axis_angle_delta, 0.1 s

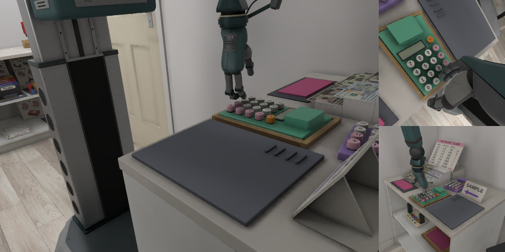R 465 196 854, -14 58 -80, 19 -78 -60, 56, tips 15 12 125, 21 82 126, 4 83 125. Camera 880 -347 1041, -70 59 -40, 67 74 -7

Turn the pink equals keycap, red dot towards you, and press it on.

position: 1.0 -0.6 0.0; rotation: 0.00 0.00 -1.00 25.5; gripper: 5.6; index: 0.0 0.1 0.0; middle: 0.0 0.0 0.0
